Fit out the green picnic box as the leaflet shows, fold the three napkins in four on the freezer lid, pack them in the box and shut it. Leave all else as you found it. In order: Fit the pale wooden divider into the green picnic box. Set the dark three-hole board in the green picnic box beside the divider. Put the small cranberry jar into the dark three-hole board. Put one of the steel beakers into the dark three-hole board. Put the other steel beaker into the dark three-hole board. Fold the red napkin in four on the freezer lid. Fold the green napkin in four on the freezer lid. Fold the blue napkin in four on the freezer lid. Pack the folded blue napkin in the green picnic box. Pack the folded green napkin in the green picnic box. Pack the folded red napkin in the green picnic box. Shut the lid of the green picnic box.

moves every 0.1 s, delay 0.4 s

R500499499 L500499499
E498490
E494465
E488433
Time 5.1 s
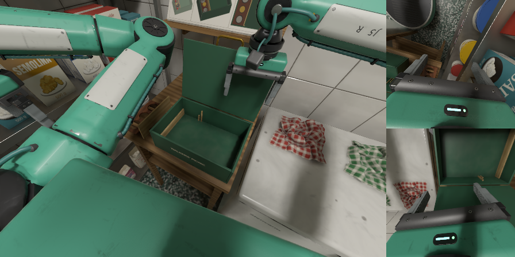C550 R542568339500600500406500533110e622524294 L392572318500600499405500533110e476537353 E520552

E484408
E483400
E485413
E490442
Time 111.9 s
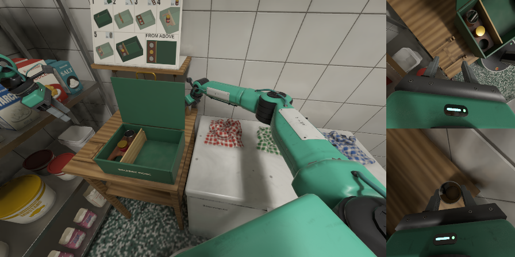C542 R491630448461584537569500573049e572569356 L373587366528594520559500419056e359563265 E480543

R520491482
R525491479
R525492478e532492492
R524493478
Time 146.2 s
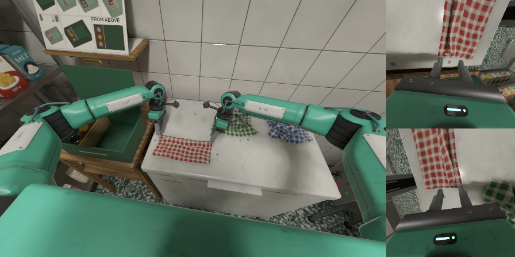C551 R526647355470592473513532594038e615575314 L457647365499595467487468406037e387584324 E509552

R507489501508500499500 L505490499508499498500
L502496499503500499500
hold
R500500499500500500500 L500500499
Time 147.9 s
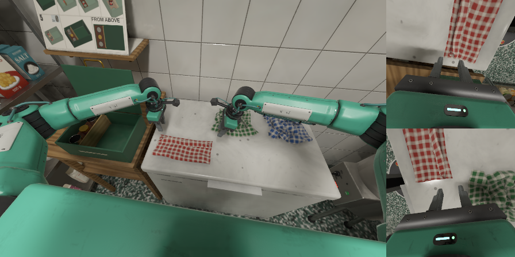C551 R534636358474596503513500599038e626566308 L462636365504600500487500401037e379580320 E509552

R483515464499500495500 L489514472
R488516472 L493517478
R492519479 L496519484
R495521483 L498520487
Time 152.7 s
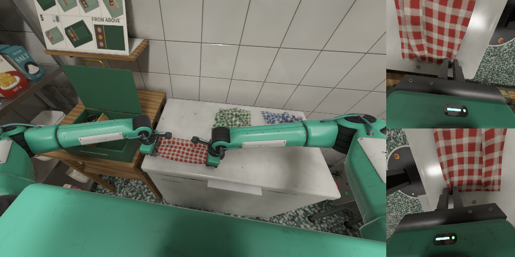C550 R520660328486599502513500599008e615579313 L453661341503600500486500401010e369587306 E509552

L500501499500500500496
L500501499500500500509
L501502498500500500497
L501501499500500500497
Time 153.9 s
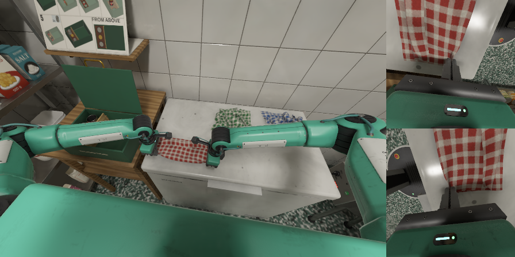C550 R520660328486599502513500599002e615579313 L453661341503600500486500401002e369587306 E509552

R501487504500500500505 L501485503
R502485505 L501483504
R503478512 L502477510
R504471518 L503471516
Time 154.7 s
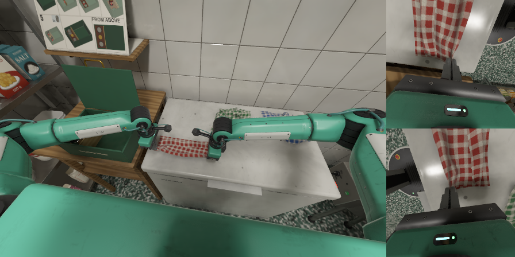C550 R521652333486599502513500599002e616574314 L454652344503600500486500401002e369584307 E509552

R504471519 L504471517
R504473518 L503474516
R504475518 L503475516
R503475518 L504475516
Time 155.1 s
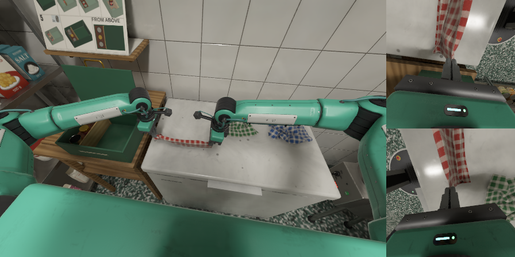C551 R522638342486599502513500599002e617565315 L455638353504600500487500401002e371580312 E509552

R503476517 L503475515
R503477516 L503477514
R502486509 L502486508
L501495501
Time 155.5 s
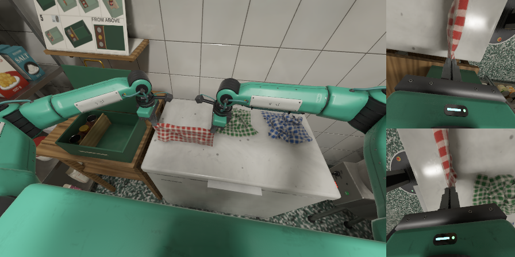C551 R524625352486599502513500599002e617559316 L456625362504600500487500401002e374576316 E509552

hold
hold
hold
hold
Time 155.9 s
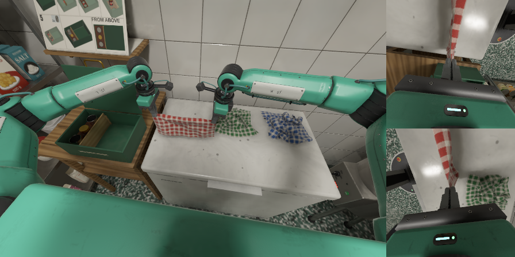C551 R524617358486599502513500599002e615555316 L457617367504600500487500401002e377573320 E509552

hold
hold
hold
hold
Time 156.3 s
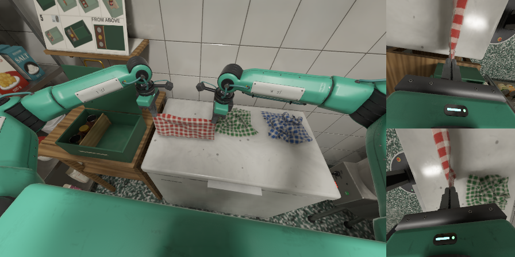C551 R524617358486599502513500599002e616555316 L457617367504600500487500401002e377573320 E509552

hold
hold
hold
hold
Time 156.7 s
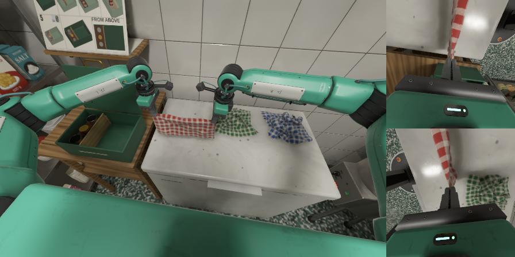C551 R524617358486599502513500599002e616555316 L457617367504600500487500401002e377573320 E509552

hold
hold
hold
R501506499502500500500 L501507499501500500500
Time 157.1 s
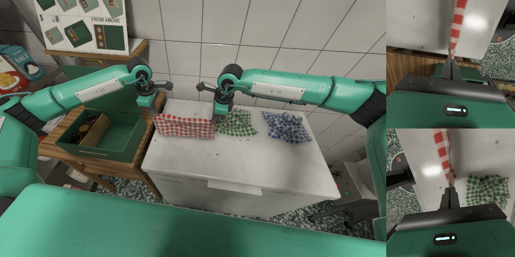C551 R524617358486599502513500599002e616555316 L457617367504600500487500401002e377573320 E509552

R501513500503500499500 L501514499503500500500
R501516500503500499500 L501516500504500500500
R500516498503500500500 L500516499503500499500
R499516492504500500500 L500515493504500499500e495502495
R499514487505500500500e502504499 L499513486504500499500e492502492
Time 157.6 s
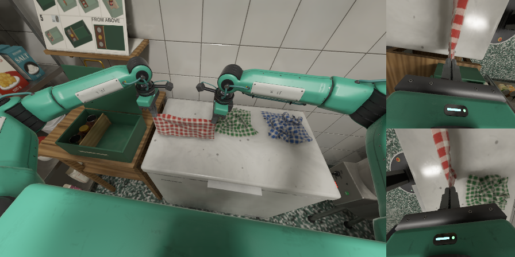C551 R524618358486599503513499599002e616555316 L457619367504600500487501401002e376573319 E509552

R499513484504500499500 L499512483504500499500
R498513483504500499500 L498513484504500499500
R498514484504500500500 L498514484504500500500
R499514485504500500500 L498514484504500500500
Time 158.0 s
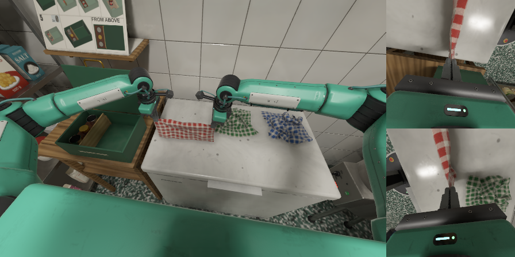C551 R524626357487599508513494599002e616559316 L457626366504600506487506401002e375575317 E509552

R499514484504500500500 L499513484504500499500
R499513484504500499500 L499513484504500499500
R498513484504500499500 L499513484504500499500
R498514484504500499500 L498514484504500499500
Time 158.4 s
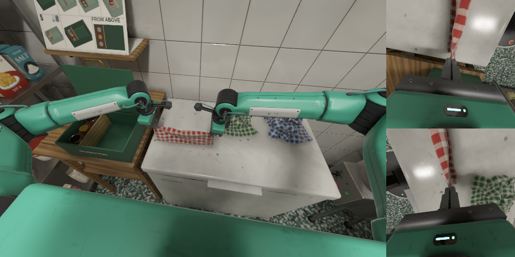C551 R523632351488598514513487598002e617560315 L456632360505599512487513402002e371577312 E509552

R498513484504500500500 L498514484504500499500
R499513484504500500500 L499512484504500499500
R499513483505500499500 L499512484505500500500
R498513484505500499500 L498513484505500500500
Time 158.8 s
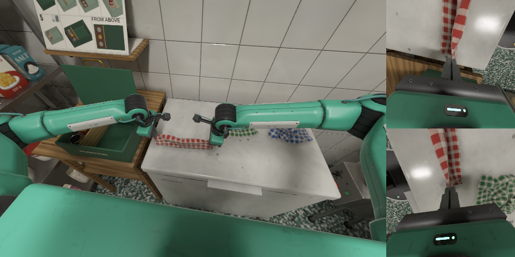C551 R522639344489597520513481597002e617564315 L455638353506598518487519403002e367579308 E509552

R498513484505500499500 L498513484504500499500
R498513484505500499500 L498512484504500499500
R498513484504500500500 L499512484505499499500
R499513484504500500500e496510500 L499512484505499499500
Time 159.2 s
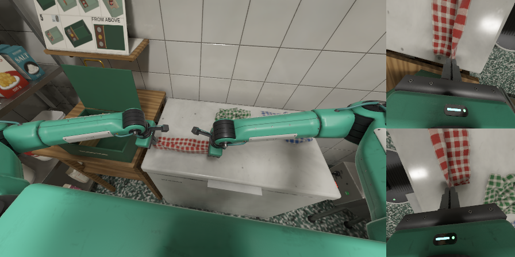C551 R522645337489596527513475596002e617569315 L454645346507597525487525404002e364582303 E509552

R499512484505500499500 L499512484505500499500
R499511485504499499500 L498512485504500499500
R499507490 L499507490
R500502496501500500500 L500501497501500500500
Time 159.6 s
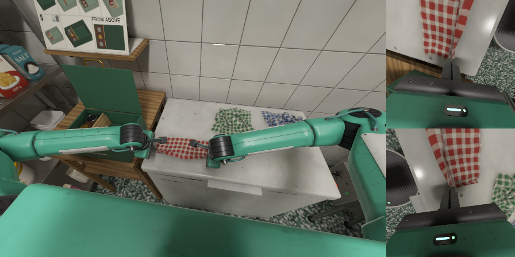C550 R521651331490594533513468594002e615575314 L453651340508595531488532406002e362584298 E509552

hold
hold
L501499499
hold
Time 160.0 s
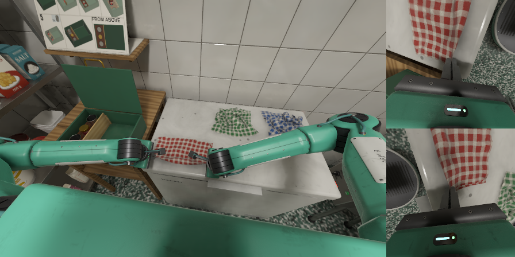C550 R520656325491592538512463592002e613579314 L453656334509593537488537408002e360586294 E509552

hold
R500501498 L501501498
R500503497 L500503497
L500502498
hold
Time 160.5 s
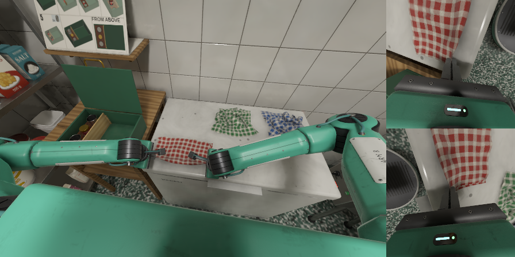C550 R520656325491592539512463592002e613580314 L453656334509593537488538408002e360586294 E509552

R501500499
hold
hold
hold
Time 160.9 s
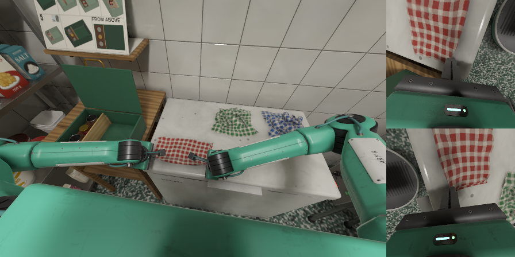C550 R520657325491592539512463592002e613580314 L452657334509593537488538408002e360586294 E509552

R501499499500500500536 L501499499500500500536
hold
hold
hold
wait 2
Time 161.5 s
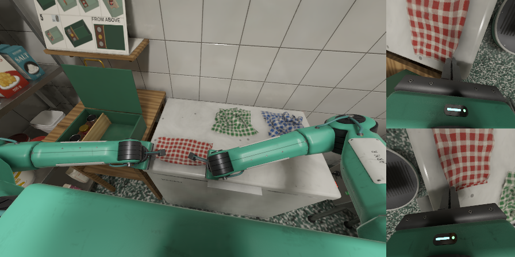C550 R520657325491592538512463592004e613580314 L453657334509593537488537408008e360586294 E509552

R501495497 L500494498
R501487495 L500486495
R502481494 L500481493
R502479493 L500480493e499490502
R502484494499503501500 L504484498499497501500
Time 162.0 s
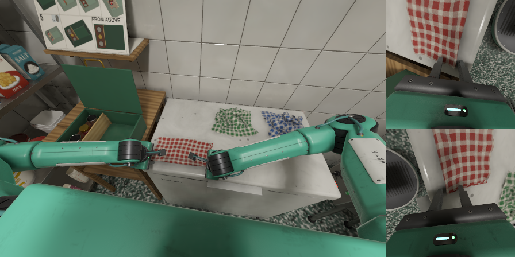C550 R520657325491592538512463592038e613580314 L453657334509593537488537408038e360586294 E509552

R502492497497509503500 L510490507496491501500
R502497499496513505500 L514494513493487500500
R502498500496514505500 L515495515493486500500
R501497499496513505500 L515495514494486501500
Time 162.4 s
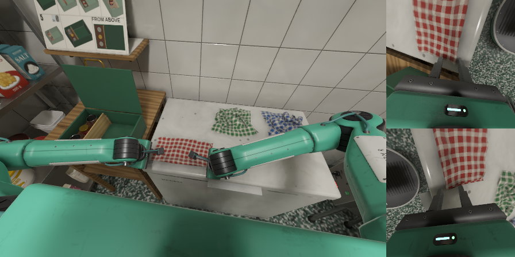C550 R520650323491592539512463592038e614577315 L452650332509593537488538408038e359583294 E509552

R501497498496513505500 L515495513494486501500
R501497498496514505500e504505496 L516495513493486500500
R501497499496514505500 L516495514493486500500
R501498499496513505500 L515495513494486501500
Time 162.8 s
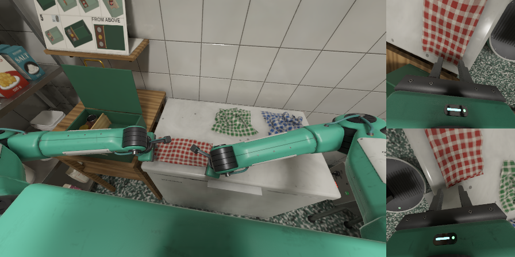C551 R521648322492593535530469590038e616579313 L457647337503595530504529405038e366587302 E509552

R501498499496513505500 L515495513494486501500
R501497498495513505500 L516494513494486500500
R500497499496513505500 L516494514494486500500
R500497499496514505500 L515495514493486500500
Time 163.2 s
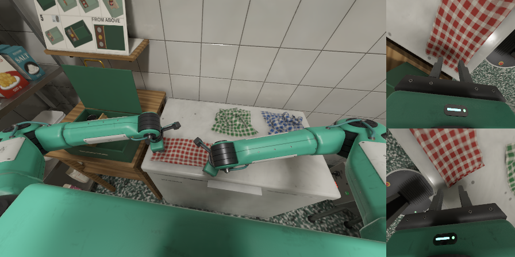C550 R521647322491595530550478583038e617582311 L464645343497598519525519405038e376591312 E509552

R501497499496514505500e504503496 L515495514494486500500
R501497499496513505500 L515494513494486500500
R500497499496513505500 L516494513494486501500
R500499500496514504500 L521498509495486501500
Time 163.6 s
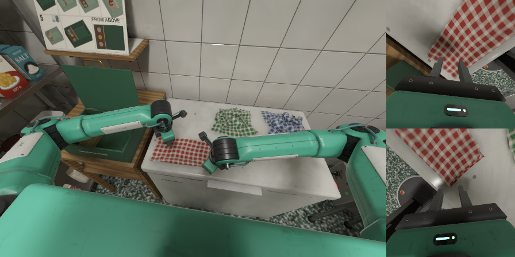C551 R521646322490596526568488573038e619585309 L471643350494599508546510412038e386593319 E509552

R500502500498514502500 L528503501496486501500e529504513
R500504501500514500500 L533506496497485501500e530498515
R500505501500515500500 L534507495497485502500e531498514
R500505501500515500500 L535508495498485502500
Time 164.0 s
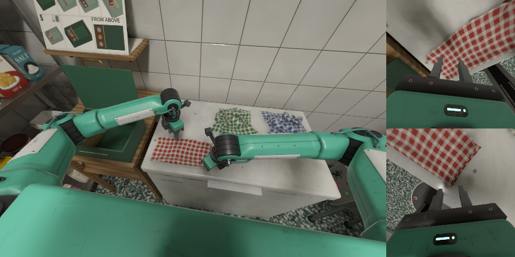C551 R521645322487597522582498557038e621587307 L477641357493600496564502423038e396595325 E509552

R500505502501515499500 L535507495498485501500
R500505502501515499500 L535507495497485501500
R499505501500515500500 L534507495497486501500
R500505501500515500500 L535507495498486501500
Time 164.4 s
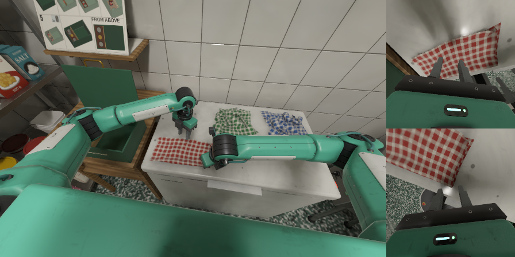C551 R521647322490597522593501537038e619591306 L491644357493599489580499440038e409595331 E509552

R500504501500515500500 L535507495498485502500
R499504501500515500500 L535507495497485502500
R500505501500514500500 L535507495497485501500
R500504501500511500500 L526506496498489500500
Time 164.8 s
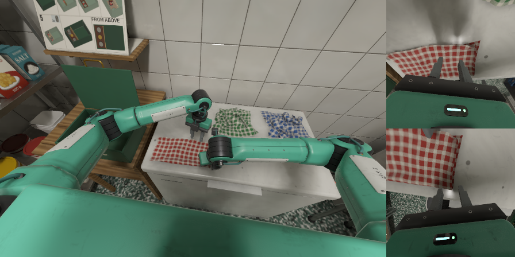C551 R521649324496597524599500514038e615596306 L507648355494598482592499460038e424600334 E509552

L512502498500495500500
R498499499501501500500
hold
hold
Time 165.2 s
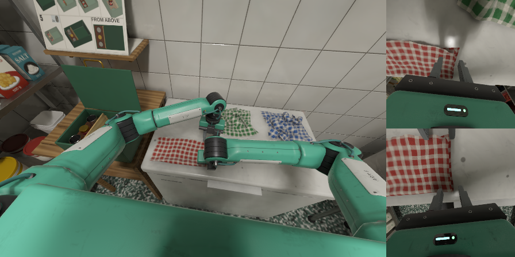C551 R521652324502597524600500492038e612600305 L522651354496597477598500482038e439603334 E509552

L499499499
hold
L498499499
R499500499
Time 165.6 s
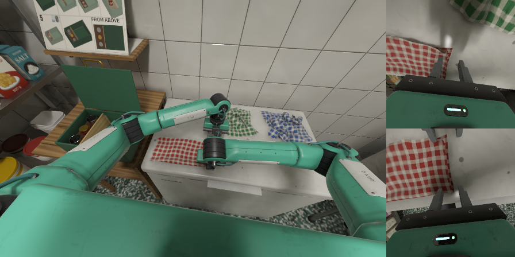C551 R521652325503597524599500487038e611601305 L525652353497597476599500487038e441603334 E509552

hold
hold
hold
R500505498e500499501 L497505500
R499510498 L495511501
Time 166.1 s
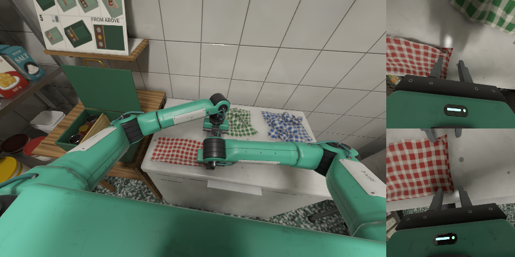C551 R521652325503597524599500487038e611601305 L525652353497597476599500487038e441603334 E509552

R499512499 L495514501
R500512498 L496512501
R500509499 L497509500
R500505499 L498506499
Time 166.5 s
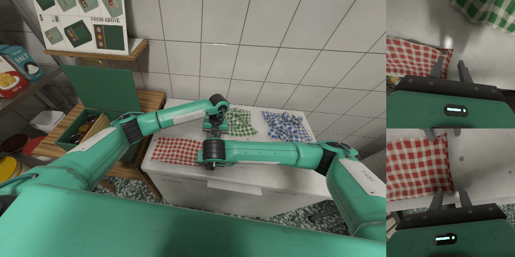C551 R521654325503597524599500487038e611601305 L524654354497597476599500487038e440603333 E509552

R499504499 L499504499
R499503499 L500503499
R500502499
hold
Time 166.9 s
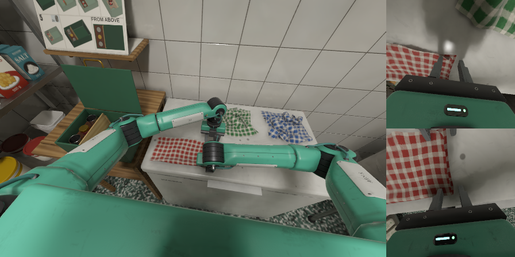C551 R521658324503597524599500487038e611603304 L523659354497597476599500487038e439605332 E509552

hold
hold
hold
L500500499
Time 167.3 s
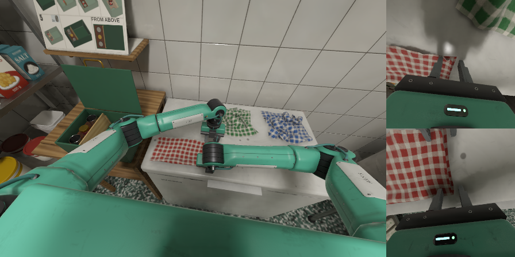C551 R521659324503597524599501487038e611604304 L523660354497597476599500487038e439606332 E509552

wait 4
R500500499500500499497 L499500499500500500497
L499500499500500500496
hold
R500501499500500500496 L500500499500500500497
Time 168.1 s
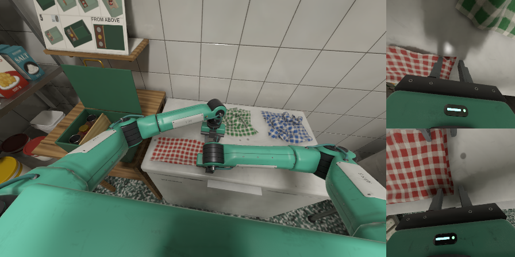C551 R521659325502597524599501487038e611604303 L523660354497597476599500487038e440606332 E509552

hold
L500499499500500500497
R500501499500500500497
L500500499500500500497
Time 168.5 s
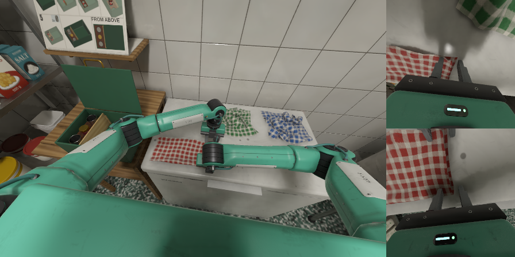C551 R521659324503597524599500487038e611603304 L523660354497597476599500487034e439606332 E509552

R500500499499500499497
L500499499500500500497
R500501500500500500497
L499500499500500499497
